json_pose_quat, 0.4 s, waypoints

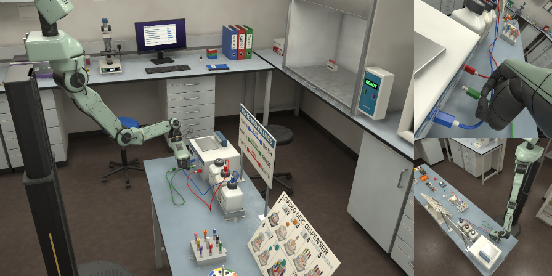R 611 125 48, 12 0 -99, -3 -100 0, 0, tips 22 45 129, 25 63 131, 9 55 75, -13 52 67. Base. Camera 160 -1668 1208, 27 84 -46, 95 -30 1
{"arm": {"position": [0.611, 0.125, 0.048], "rotation": [0.001, 0.998, -0.017, 0.062], "gripper": 0.000, "thumb": [0.022, 0.045, 0.129], "index": [0.025, 0.063, 0.131], "middle": [0.009, 0.055, 0.075], "ring": [-0.013, 0.052, 0.067]}, "base": [0.000, 0.000, 0.000]}

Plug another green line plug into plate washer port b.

{"arm": {"position": [0.622, 0.126, 0.049], "rotation": [0.003, 0.999, 0.001, 0.039], "thumb": [0.023, 0.053, 0.125], "index": [0.026, 0.056, 0.127], "middle": [0.009, 0.054, 0.075]}}
